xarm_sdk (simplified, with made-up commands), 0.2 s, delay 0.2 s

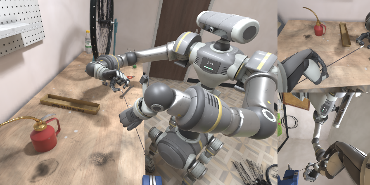R 602 -169 1089, 35 88 -31, -69 47 55, 5, tips 14 27 90, 15 52 91, 6 37 62, -8 34 55, -18 33 50. L 645 -54 1045, -59 -32 -74, -79 42 45, 0, tips 14 -33 91, 16 -43 92, 6 -37 57, -8 -34 51, -18 -34 47. Camera 938 215 1413, -64 -55 -54, -71 69 13
right.set_servo_cartesian([601.6, -169.2, 1089.1, 119.4, 50.5, -178.3])
right.set_gripper_position(51)
right.move_thumb(14.5, 26.9, 90.0)
right.move_index(14.9, 51.7, 91.4)
right.move_middle(5.6, 36.9, 61.8)
right.move_ring(-7.9, 34.3, 54.8)
right.move_little(-18.2, 33.2, 49.6)
left.set_servo_cartesian([644.6, -54.3, 1045.4, 148.9, -29.9, -101.1])
left.set_gripper_position(0)
left.move_thumb(14.5, -33.2, 90.6)
left.move_index(15.9, -43.0, 91.7)
left.move_middle(5.5, -36.6, 57.4)
left.move_ring(-8.2, -34.4, 50.9)
left.move_little(-18.1, -33.9, 46.5)

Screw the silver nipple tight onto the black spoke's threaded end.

right.set_servo_cartesian([599.5, -167.9, 1088.8, 216.0, 66.6, -73.3])
right.set_gripper_position(53)
right.move_thumb(14.6, 26.9, 90.0)
right.move_index(14.8, 51.6, 91.3)
right.move_middle(5.6, 36.8, 61.5)
right.move_ring(-7.9, 34.4, 54.4)
right.move_little(-18.1, 33.2, 49.6)
left.set_servo_cartesian([644.6, -54.1, 1045.4, 148.9, -30.0, -101.1])
left.move_thumb(14.9, -35.3, 89.6)
left.move_index(16.3, -40.8, 90.4)
left.move_ring(-8.3, -34.6, 51.1)
left.move_little(-17.9, -33.9, 46.5)
